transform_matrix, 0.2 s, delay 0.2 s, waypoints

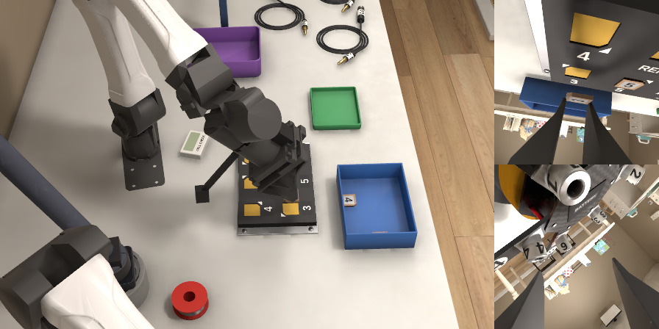R 275 -350 123, 84 34 -42, -8 85 53, 75. L 295 95 54, 71 -13 -70, 18 98 1, 24. Camera 131 -604 877, 9 68 -73, 98 -18 -4
right matrix: -0.534 -0.084 0.841 0.275 0.409 0.845 0.344 -0.350 -0.740 0.528 -0.417 0.123; gripper: 0.075
left matrix: -0.685 0.180 0.706 0.295 0.129 0.984 -0.126 0.095 -0.717 0.005 -0.697 0.054; gripper: 0.024

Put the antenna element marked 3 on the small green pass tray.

left matrix: -0.686 0.178 0.705 0.337 0.129 0.984 -0.123 0.158 -0.716 0.006 -0.698 0.084; gripper: 0.019
